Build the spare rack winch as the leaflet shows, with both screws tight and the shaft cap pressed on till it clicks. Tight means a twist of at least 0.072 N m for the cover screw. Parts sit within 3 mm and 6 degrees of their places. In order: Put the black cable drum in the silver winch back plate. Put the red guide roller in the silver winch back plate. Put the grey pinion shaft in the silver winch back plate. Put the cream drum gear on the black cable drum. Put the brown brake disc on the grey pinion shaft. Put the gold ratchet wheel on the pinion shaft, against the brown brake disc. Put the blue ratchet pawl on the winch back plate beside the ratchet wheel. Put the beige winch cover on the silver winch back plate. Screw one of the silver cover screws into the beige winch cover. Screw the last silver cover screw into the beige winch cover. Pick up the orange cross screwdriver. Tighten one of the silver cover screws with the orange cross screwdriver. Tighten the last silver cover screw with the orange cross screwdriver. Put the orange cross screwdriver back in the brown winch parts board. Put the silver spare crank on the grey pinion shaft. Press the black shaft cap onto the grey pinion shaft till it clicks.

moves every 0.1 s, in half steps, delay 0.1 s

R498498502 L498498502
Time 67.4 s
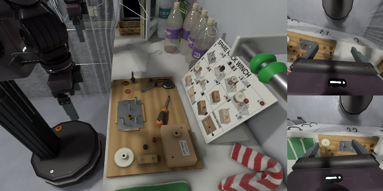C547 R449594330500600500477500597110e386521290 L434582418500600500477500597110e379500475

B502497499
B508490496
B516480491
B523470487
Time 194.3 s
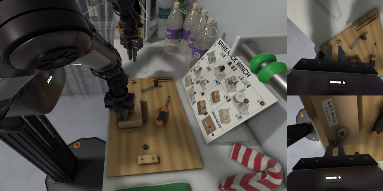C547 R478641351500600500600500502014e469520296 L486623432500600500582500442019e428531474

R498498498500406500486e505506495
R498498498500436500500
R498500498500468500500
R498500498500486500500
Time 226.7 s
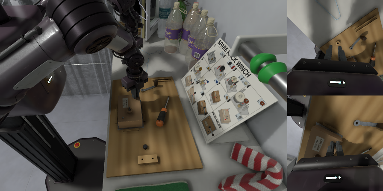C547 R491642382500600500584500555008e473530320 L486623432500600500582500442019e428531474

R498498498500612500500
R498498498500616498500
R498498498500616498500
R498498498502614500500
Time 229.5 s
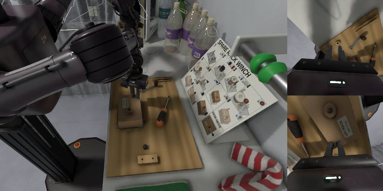C547 R491642382500600500402500519015e480542314 L486623432500600500582500442019e429531474

R498498498500384500500
R498498498500384500500
R498498498500386500500e482470518
R498498500502386500500
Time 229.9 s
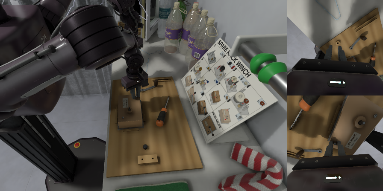C547 R491642382500600500424500435015e478536316 L486623432500600500582500442019e429531474

R498498500502384500500e477468522
R498498498500384498500
R498498498500384498500
R498498498500384500500e494494509
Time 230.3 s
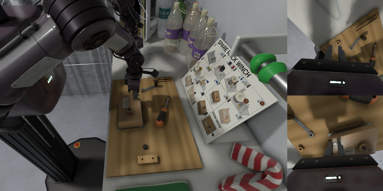C547 R491642382500600500503500400015e472528321 L486623432500600500582500442019e428531474

R498498498500386500500e504506499
R498500498500386500500e502504500
R498500498500384500500e500502502
R496498499500384500500e502502502
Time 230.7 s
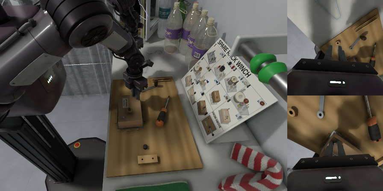C547 R491642382500600500579500439015e471527322 L486623432500600500582500442019e429531474

R496498499500384500500e502502500
R498498498500384500500e504506501
R498500498500386500500e502504500
R498498498502392500500e504506499
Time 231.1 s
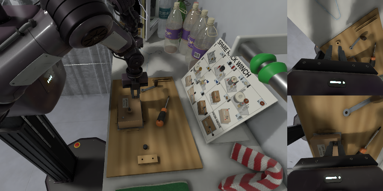C547 R491642382500600500597500524015e471527322 L486623432500600500582500442019e429531474

R497498497500404500485e502504498
R497498497500434500500e504506501
R498498500500464500500e507510497
hold
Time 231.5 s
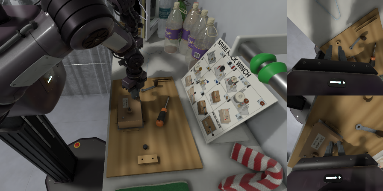C547 R491642382500600500566500575015e472528321 L486623432500600500582500442019e429531474

hold
R498498498500500500500
hold
hold
hold
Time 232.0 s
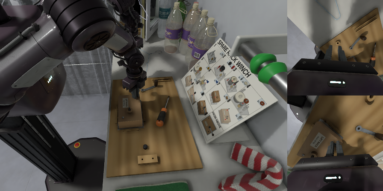C547 R491642382500600500563500578008e472528321 L486623432500600500582500442019e428531474

R498500498500510500500
R498500498500524500500
R498500498500554498500
R498500498500584498500
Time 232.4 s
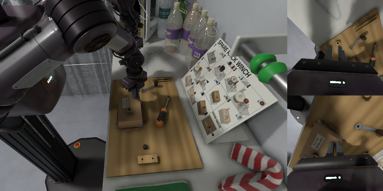C547 R491642382500600500574500568008e473529320 L486623432500600500582500442019e428531474

R498500498500602500500
R499500496502612500500
R497500495502616500500
R497500495500616500500
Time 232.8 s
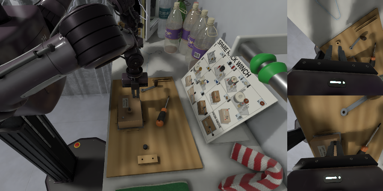C547 R491642382500600500600500494008e477535317 L486623432500600500582500442019e428531474

R497500495500616502500
R497500497500614502500
R497498497500614500500e511532496
R497498497500616500500
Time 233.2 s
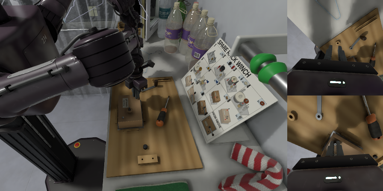C547 R491642382500600500558500419008e481544313 L486623432500600500582500442019e428531474

R495498497500616500500e504514499
R495498497500616500500e500500502
R495498497500614502500e499498504
R495498497502614502500e499498504
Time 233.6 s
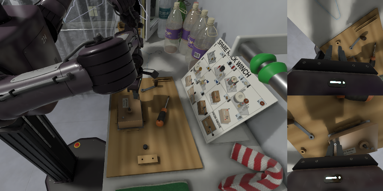C547 R491642382500600500472500404008e482547312 L486623432500600500582500442019e428531474

R497498497500616500500e500502500
R497498497500616500500e499502504
R496498499500616500500e501506506
R496498499500614500500e499498504
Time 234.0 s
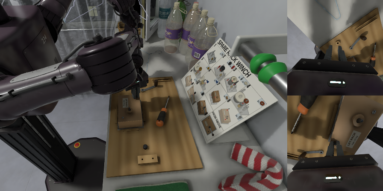C547 R491642381500600500408500461008e482547312 L486623432500600500582500442019e428531474

R496498499502614500500e499498504
R498498500500614500500e501506504
R498498500500608500500e500500502
R498498500502596500514e500500502
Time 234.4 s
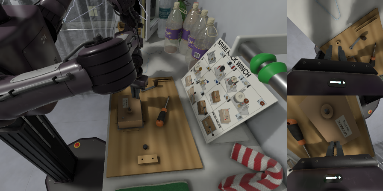C547 R491642381500600499411500546008e482547312 L486623432500600500581500442019e428531474

R498498500502566500507
R498498498502534500500
R498498498500504500500
R498500498500480500500
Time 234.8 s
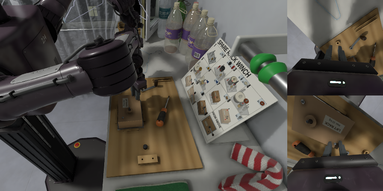C547 R491642382500600500438500578022e483548312 L486623432500600500582500442019e428531474

R498498498500446500500e494484507
R498498498500416500500
R497498497500398498500e489470512
R498498498500388498500
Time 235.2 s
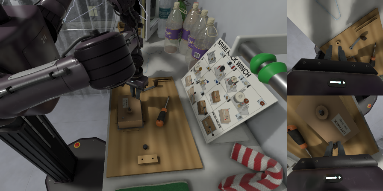C547 R491642382500600500408500540015e482545313 L486623432500600500582500442019e428531474

R498498498500384500500e486470515
R498500498500384500500
R498498498500384500500e482466518
R498498498500384500500
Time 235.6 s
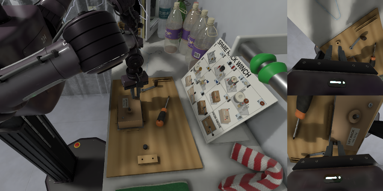C547 R491642382500600500411500454015e478538316 L486623432500600500582500442019e428531474

R498498500500384500500
R498498498500386500500e477470522
R498498498502384500500
R498498498502384500500e486484515
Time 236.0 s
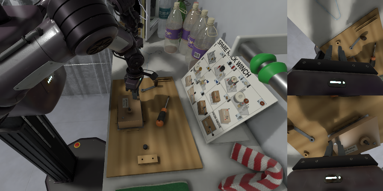C547 R491642382500600500480500402015e474530320 L486623432500600500582500442019e428531474

R498498498500386498500e496496507
R498498498500386498500e499500506
R498500500500384500500e499502504
R498500500500384500500e502504502
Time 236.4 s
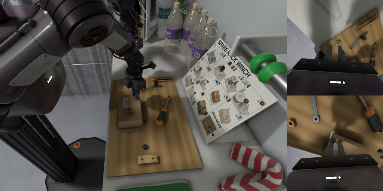C547 R491642382500600500564500423015e471527322 L486623432500600500582500442019e429531474

R497498497500384500500e502504500
R497498497500384500500e502502502
R498498498500384500500e502502502
R498500498500386500500e502502502
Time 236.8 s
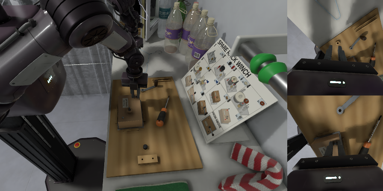C547 R491642382500600500600500502015e471527322 L486623432500600500582500442019e428531474

R497500497500392500500e504508499
R497498497500404500485e507510497
R498498498500434500500
R500498500500468500500
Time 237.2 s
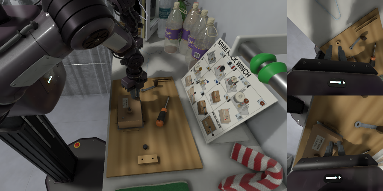C547 R491642382500600500571500571015e472528321 L486623432500600500582500442019e429531474

R498498500500496500500
R498498498502518500500
R498498498502554500500
R498498498500586500500
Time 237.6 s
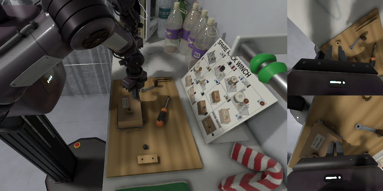C547 R491642382500600500573500568008e472528321 L486623432500600500582500442019e429531474

R498498498500602500500
R498498498500610500500
R498500498500616500500
R498500498500616500500
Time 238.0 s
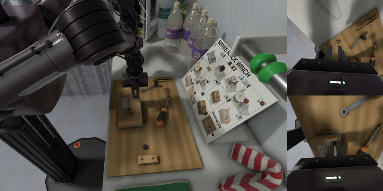C547 R491642382500600500600500494008e477534317 L486623432500600500582500442019e429531474

R497500497500616500500
R497500497500616500500e512530490
R497500497500616500500
R497500497500614500500
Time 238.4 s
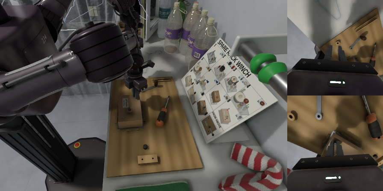C547 R491642382500600500558500418008e480542314 L486623432500600500582500442019e428531474

R497500497500616500500
R497498497500616500500e504512499
R497498497500614500500e499498504
R497498497500616500500e500500502
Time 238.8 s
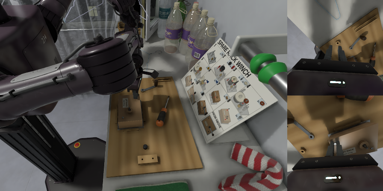C547 R491642382500600500473500404008e482547312 L486623432500600500581500442019e428531474

R497498497500616500500e500500502
R497498497500616500500e502506502
R497498497500616500500e500500502
R497498497502616500500e499500504
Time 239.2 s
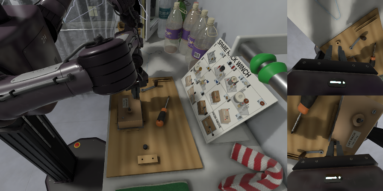C547 R491642382500600500408500461008e482547312 L486623432500600500582500442019e428531474

R497498497502614500500e500500502
R497498497500614500500e499500504
R497498497500608502500e500500502
R497498497500596502500
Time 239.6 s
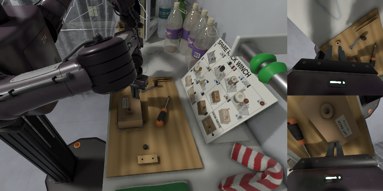C547 R491642382500600500411500546008e482547312 L486623432500600500582500442019e428531474

R497498497500566500500
R498498498500534500500
R498498498500514500500
hold
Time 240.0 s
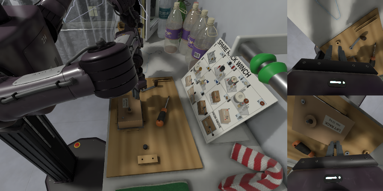C547 R491642382500600500438500579008e483549312 L486623432500600500582500442019e428531474

hold
R498498498502500500514
R498498498500500500507
hold
hold
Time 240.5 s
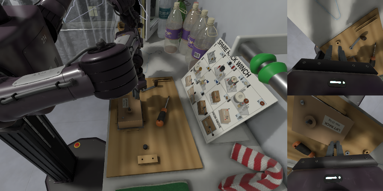C547 R491642382500600500439500579014e483550312 L486623432500600500582500442019e428531474

hold
hold
hold
R497492497e498490502
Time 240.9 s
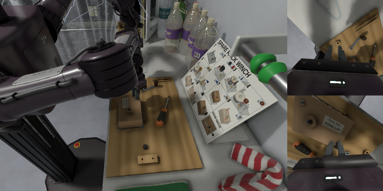C547 R491642382500600500439500579015e483549312 L486623432500600500582500442019e428531474

R497480497502500498537e494476499
R497458497e490462498
R498434498e484448499
R499418494500492500500e479440493
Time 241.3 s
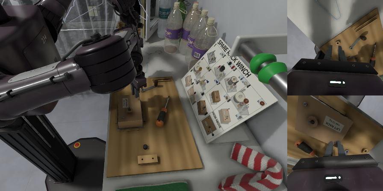C547 R491637381500600500439500579015e482544311 L486623432500600500582500442019e428531474

R501412486500480500500e472432488
R506410471500458500500e464424478
R511414457500438500500e462430467
R515422450500424500500e463442461
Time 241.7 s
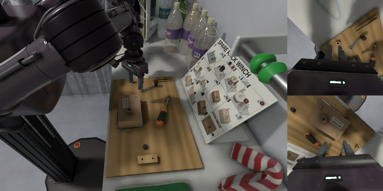C547 R492618378501600500426500567052e475528307 L486623432500600500582500442019e428531474

R516434444500414500500e465450462
R517456442498410500500e469462465
R517478442498410500500e474472470
R519490443498410500500e483486468
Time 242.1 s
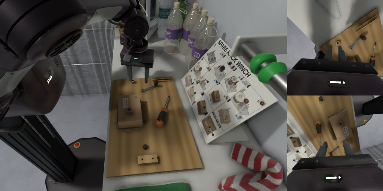C547 R496604367500600501400500510052e467517297 L486623432500600500581500442019e429531474

R519496443500410500500e486490468
R517500442500410500500e482486471
R517500442500410498500
R517500442498410498500
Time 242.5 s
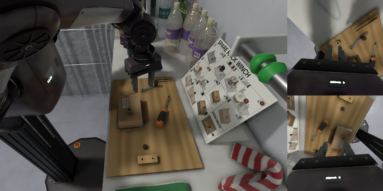C547 R501603355500600501417500444052e463513289 L486623432500600500582500442019e428531474

R517498442498408498500
R516498444500410500500e487498475
R517500442500410500500e501514466
R519500441500410498500e506520462
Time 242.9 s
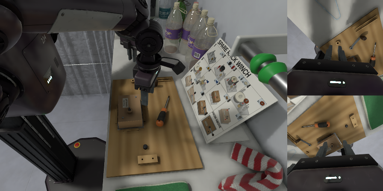C547 R505603342500600501473501404052e458511283 L486623432500600500582500442019e428531474

R519500443500410498500e503516466
R516500446498414500500e502516472
R513498450498422500500e500512480
R511498461500438500500e497506485
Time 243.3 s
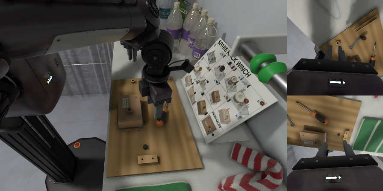C547 R509603330500600501540501408052e458515274 L486623432500600500582500442019e428531474

R506498473500456498500e503510486
R501500484500474498500e508512492
R500500492500490500500
hold
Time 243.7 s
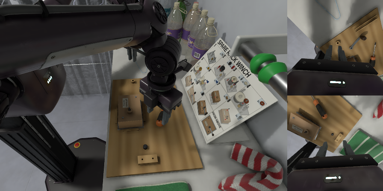C547 R511603323500600501569500428052e458517270 L486623432500600500582500442019e428531474

hold
hold
hold
hold
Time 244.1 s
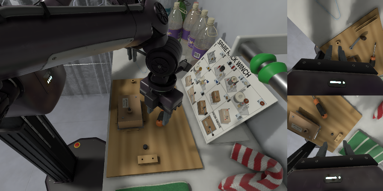C547 R511603323500600501570501429052e458517270 L486623432500600500582500442019e428531474

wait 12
L498498498500500500527
L499496496500504500500
L503494488500512500500
L512496474500532500500
L522502458502552500500e544496475
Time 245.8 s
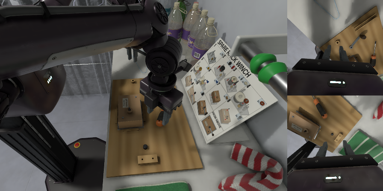C547 R511603323500600501570501429052e458517270 L486623431500600500579500439034e429531474

L531510441502570498500
L538518430500582500500e568500453
L539520427498588500500e570506450
L537520426498590500500
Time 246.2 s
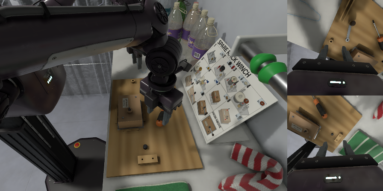C547 R511603323500600501570501429052e458517270 L493625419500600501539501408046e441530466

L539518427500590498500e562508440
L539518427500590498500e559514437
L539520427500590500500e552504431
L539520427498590500500e548500422
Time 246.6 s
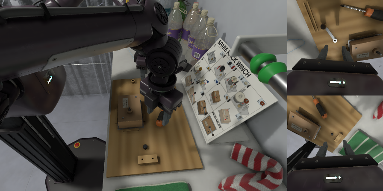C547 R511603323500600501570501429052e458517270 L503630403500600501470501405046e455531453

L538520429498590500500e540500419
L538518429500590500500
L538518429500588498500
L538520429498588498500e533524423
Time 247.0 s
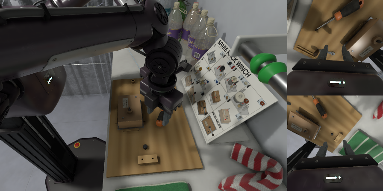C547 R511603323500600501570501429052e458517270 L512634386499600501416500446046e464531434

L535520432498586500500e529530424
L532518437500580500500e522532427
L528512449500566500500e515528440
L520508463498548500500e511524457
